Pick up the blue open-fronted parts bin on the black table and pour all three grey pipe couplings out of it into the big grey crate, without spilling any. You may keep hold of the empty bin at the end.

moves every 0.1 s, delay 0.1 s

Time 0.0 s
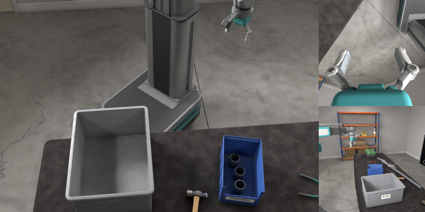C548 R566691509500600501423500564070e551642528

hold
R500501500
R500504500
R500508500e500508500
R500512500e500512500
R500516500e500516500
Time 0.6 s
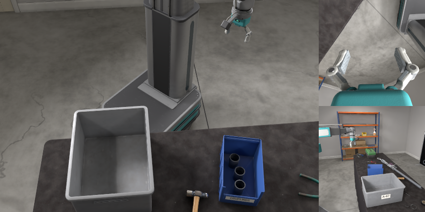C548 R566693509500600501423500564070e551645528

R500520500e500519500
R500524500e500522500
R500527500e500522500
R500529500e500522500
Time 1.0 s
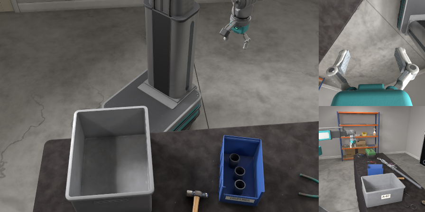C548 R566702509500600501423500564070e551655528

R500528500e500522500
R500529500e500522500
R500528500e500522500
R500528500e500522500
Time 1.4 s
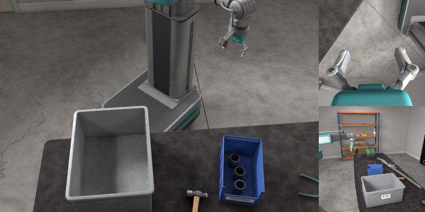C548 R566712509500600501423500564070e551665528

R500528500e500522500
R500528500e500522500
R500528500e500522500
R500528500e500522500
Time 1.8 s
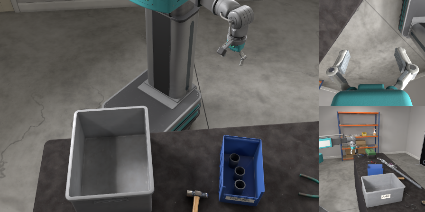C548 R566722509500600501423500564070e551674528

R500528500e500522500
R500528500e500522500
R500528500e500522500
R500528500e500522500
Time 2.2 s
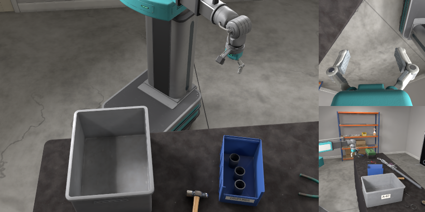C548 R566733509500600501423500564070e551685528

R500528500e500522500
R499529500e500522500
R499528500e500522500
R500529500e500522500
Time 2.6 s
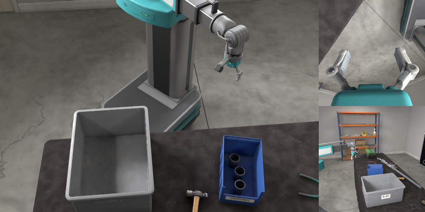C548 R566743509500600501423500564070e551695528

R500529500e500522500
R500529500e500522500
R500529500e500522500
R500528500e500522500
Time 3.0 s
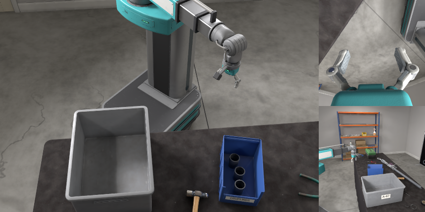C548 R566752509500600501423500564070e551705528

R500528500e500522500
R500527500e500522500
R500525500e500522500
R500521500e500521500
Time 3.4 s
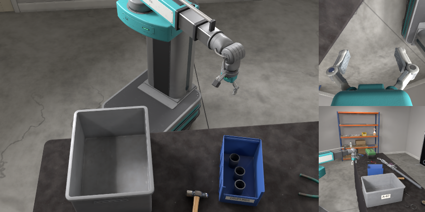C548 R566763509500600501423500564070e551715528

R500515500e500515500
R500508500e500508500
R500503500e500503500
hold
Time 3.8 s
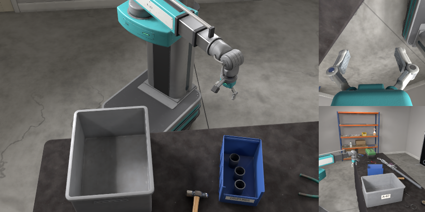C548 R566768509500600501423500564070e551719528

hold
R501500497500502500500
R502500492500505500500
R503500485500509500500
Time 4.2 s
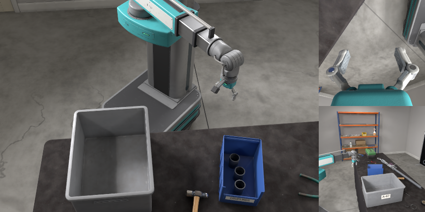C548 R566768507500600501425500567070e551719527

R504500479500512500500
R506500473500515500500
R507500469500518500500
R507500467500519500500
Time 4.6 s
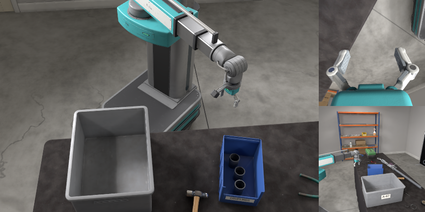C548 R569768494500600501445499584070e554719516

R507500466499519500500
R507500467499519500500
R507500468500519500500
R507500468500518500500
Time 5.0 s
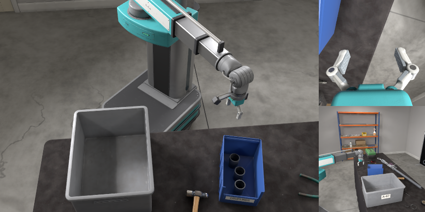C548 R572768482500600501468499595070e558719502

R507500468500519500500
R507500467499519500500
R507500468499518500500
R506500472500516500500
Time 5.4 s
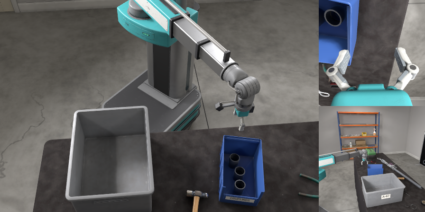C548 R576768466500600500499500600070e562719488

R504500476500514500500
R503500484500510500500
R502500488499506500500
hold
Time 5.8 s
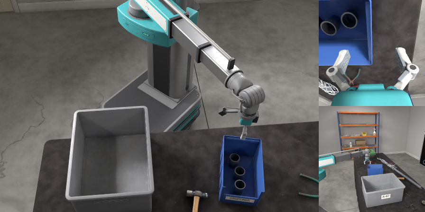C548 R577768459500600500512500599070e564719481

R500500499500501500500
hold
hold
R501500500
R501504500e500505500
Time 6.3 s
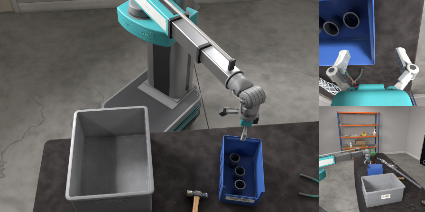C548 R577768459500600500513500599070e564719480

R501512500e500512500
R500521500e499519500
R500527500e499522500
R500529500e499522500
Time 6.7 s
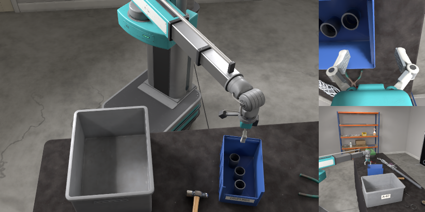C548 R577774459500600500512500599070e564726480

R500528500e499522500
R500528500e499522500
R500526500e499522500
R500521500e499522501
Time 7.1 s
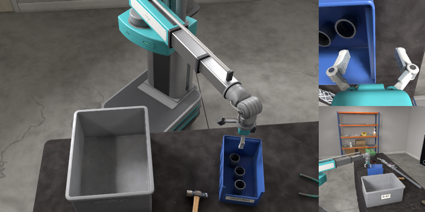C548 R577784459500600500512500599070e564736480

R500512500e499512501
hold
hold
hold
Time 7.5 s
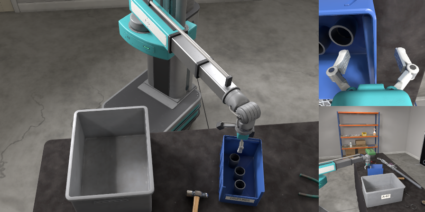C548 R577788459500600500512500599070e564740480

hold
R499500501500500500460
R499500501500500500460
R500500500500500500460
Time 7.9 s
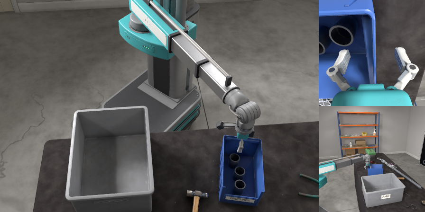C548 R577788460500600500512500599062e564739480

R500500500500500500460
R500500500500500500460
R500500500500500500460
R500500500500500500460
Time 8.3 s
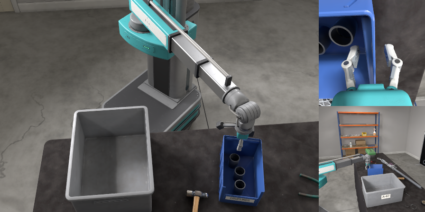C548 R577788459500600500512500599031e564739480

R500500500
hold
hold
hold
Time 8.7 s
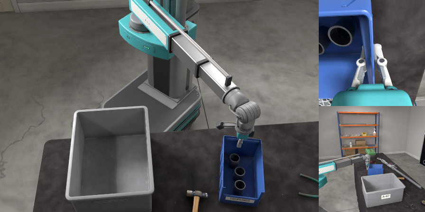C548 R577788459500600500513500599003e564739480

hold
hold
hold
R500499500
R500496500
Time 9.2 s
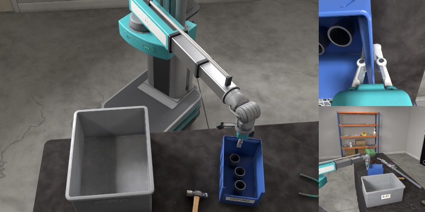C548 R577788459500600500513500599003e564739480

R500491500e500492500
R500486500e500486500
R500481500e500482500
R500476500e500479501
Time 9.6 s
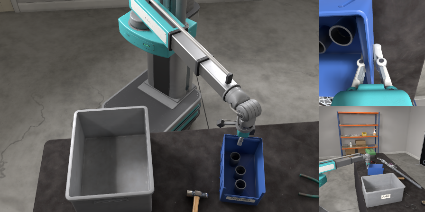C548 R577782459500600502512498599003e564734480

R500470501498500500500e500478503
R500469500497500500500e500478503
R500470500e500478502
R500469500e500478501
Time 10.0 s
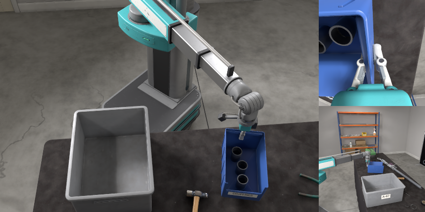C548 R577773459500600500512500599003e564724480

R500470501e500478501
R500470501e500478501
R500470500498500500500e500478500
R500469499e500478500
